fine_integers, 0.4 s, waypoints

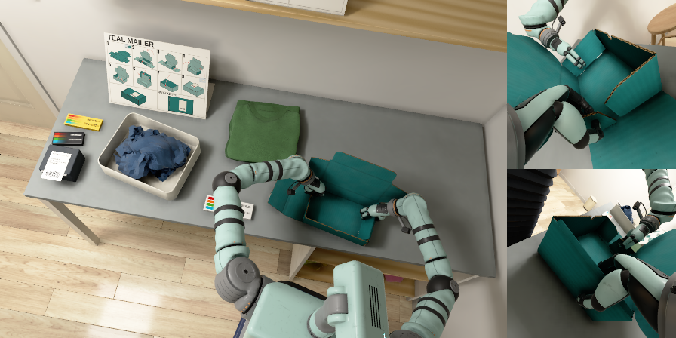R 539 -113 34, 0 0 -100, -16 99 0, 27, tips 13 20 104, 17 60 106, 3 58 106. L 540 115 39, 0 0 -100, -19 98 0, 1, tips 14 -26 92, 17 -38 89, 5 -40 56. Base. Camera -124 168 1496, 41 13 -90, 39 -92 5
53884,-11297,3398,2550,-31296,-25,2668,1258,1984,10385,1718,5988,10555,299,5836,10561,54019,11548,3866,-3047,31240,45,53,1364,-2572,9151,1704,-3769,8887,527,-4003,5641,0,0,0

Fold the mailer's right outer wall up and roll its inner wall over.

53874,-11315,3393,2555,-31289,-16,2534,1256,1995,10483,1722,5894,10543,301,5797,10552,53845,11583,2908,-3072,31264,9,0,1619,-4178,8156,1966,-2509,7915,521,-3943,5598,2,-5,-3
